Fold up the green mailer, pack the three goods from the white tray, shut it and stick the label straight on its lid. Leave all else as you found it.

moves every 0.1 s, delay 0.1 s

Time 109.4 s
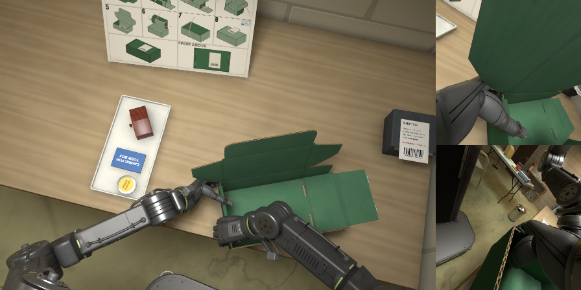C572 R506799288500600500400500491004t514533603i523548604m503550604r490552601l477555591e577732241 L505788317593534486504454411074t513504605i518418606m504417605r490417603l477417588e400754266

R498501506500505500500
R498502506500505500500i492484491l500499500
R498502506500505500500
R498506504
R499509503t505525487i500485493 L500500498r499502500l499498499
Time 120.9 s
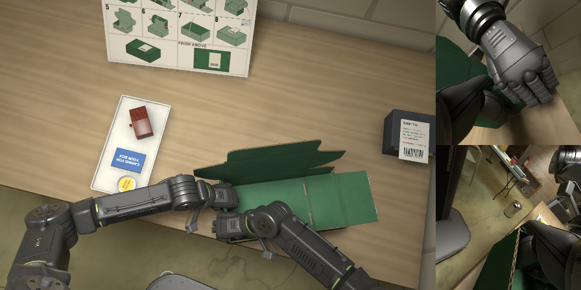C572 R505800290499600502400499498004t513532602i517548604m503550604r490552601l477554592e575733242 L503800308500600501401500486003t513472604i518456606m504455605r489455603l476455592e409747287

L499508501
L499512501
R500513501498500499500t503521490i500490496m500495498r500499500l500499500 L499515501
R500510501498497499500t501507498i500497499m500498500 Lm500508496r501506497
R501506501498494500500t500499500i500501500m500501500r500501500l500501500
R501502501498492500500t500499500i499502500m500502500r500502500l500502500 L498514502
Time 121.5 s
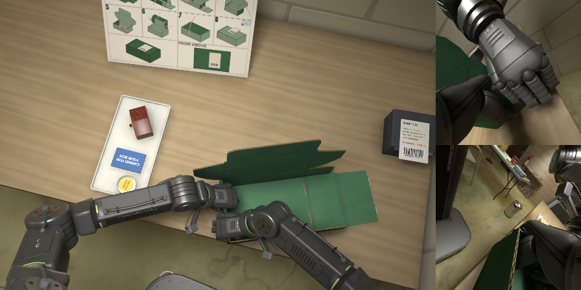C572 R505800290500600502400500497004t513532602i518548604m503550603r490552601l477553592e575733242 L503800308501600501401501486003t513472604i517457605m504456604r490456602l476455592e409747287

R501498501498492500500t500499500i500502500m500502500r500503500l500503500 L498515501
Rt500498500i500502500m500503500r500503500l501503500 L498518501
Rt500497500i500502500m500503500l501503500 L498521501t503473488i499515493m500505497r500503499
Rt500498500i500502500m500501500r500501500 L498521501t501490497i500505498m500502499r500501500
Rt500497501m500501501r500499500 Lt500500499i500499500m500499501r500499500l500499500
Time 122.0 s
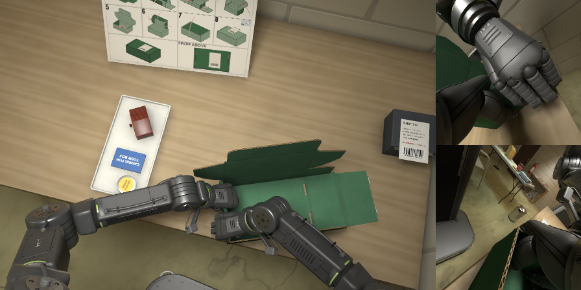C572 R505800290500600500401500488011t513529603i517551604m503553604r490555601l477557592e574733244 L503801309501600501401501487003t513473604i517457605m504457603r490457602l477456592e410748286

Rt500496501i500503501m500502501r500500501l500501500 Lt500501500i500498500m500498501r500498500l500498500
Rt500496501i500503501r500501501 Li500497500m500497501r500497500
Rt500497501i500503501m500502501 Lt500501500i500497500m500497500r500497500l500496500
Rt500498501 Lt500503499i500493500m500494500r500493500l499493500
Lt500502500i500492500m500494501r500493500l500492500
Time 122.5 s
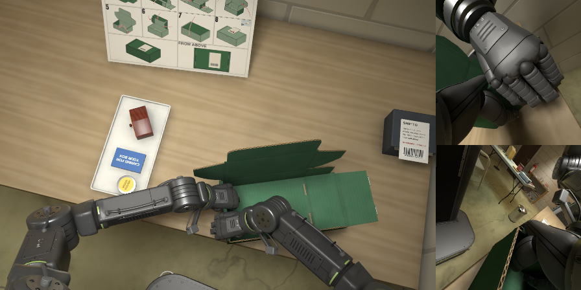C572 R505800290500600500401500488019t512524604i517555605m503556605r490556602l477558592e574733244 L504802309501600503401501486009t513476605i517454605m504454604r489454602l477454591e410748286

Rt500499500 Lt499500500l500493500
Rr500501500 Lt500498500m500497501l501496500
Lt500497500i500499500
hold
Lr500501500l501501500
Lt500494499i500503500m500502500r500506500l500506500
Lt501489497i500505499m500503499
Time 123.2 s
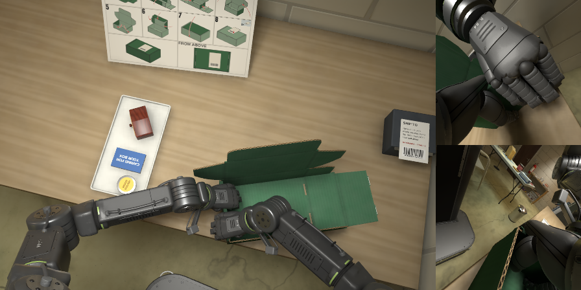C572 R505800290500600500401500488021t512522604i517556605m503556605r490557602l477558592e574733244 L504802309501600503401501486017t513476605i517447605m503447605r489447602l477445591e410748286

Lt501490498i500504499r500504500
Lt501492498r500503500l501502500
Lt500500501i500496501m500497501r500494500l501494500
Lm500497501r500494500
hold
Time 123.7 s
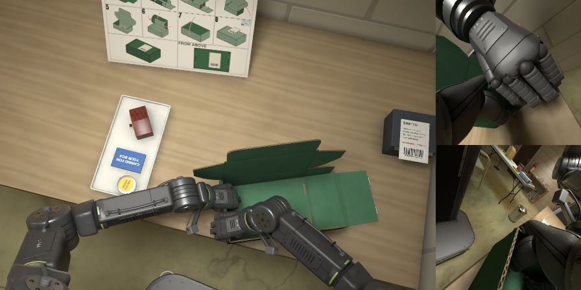C572 R505800290500600500401500488021t512522604i517556605m503556605r490557602l477558592e574733244 L503802309500600504401501486011t513475604i517451604m504450604r489453602l476451592e410748286

Lt500498499
hold
hold
R501501502 Lt500497499i500498500
hold
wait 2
